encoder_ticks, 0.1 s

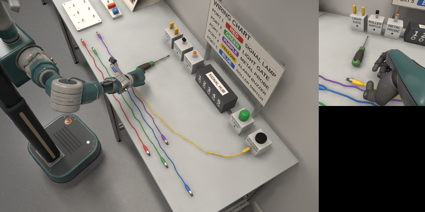R joints 18 123 -52 130 116 -1 27, 388 -340 78, 15 49 -86, 95 -30 0, 14, tips 17 27 106, 17 67 108, 6 43 74, -10 40 66, -21 39 60. Torso joints 644. Base. Camera -159 -1064 1300, 37 36 -86, 71 -71 0
2249,3451,1455,3525,3368,2036,2359,14,17,27,106,17,67,108,6,43,74,-10,40,66,-21,39,60,644,0,0,2048

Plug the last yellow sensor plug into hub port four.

2148,3466,1498,3536,3376,2109,2363,14,18,27,106,17,67,108,6,44,75,-10,40,66,-21,39,59,644,0,0,2048
